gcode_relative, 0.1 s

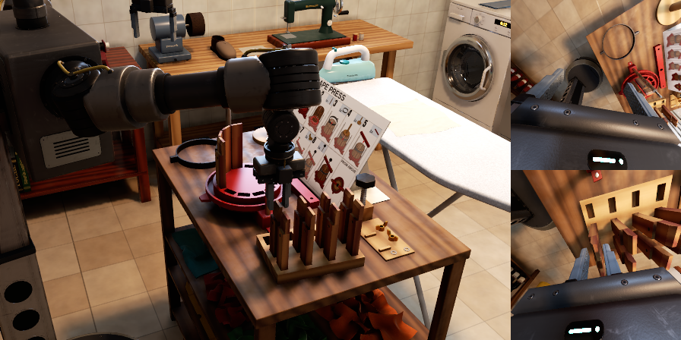R 451 -342 978, 0 -1 -100, 96 -27 0, 26. L 450 310 1219, 0 0 -100, 65 -76 0, 110. Base. Camera -183 -1204 1681, 48 72 -50, 84 -55 1

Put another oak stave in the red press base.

T1 G91 G1 X0.1 Y-0.2 Z-6.0 A0.3 B0.0 C0.0 S0.2
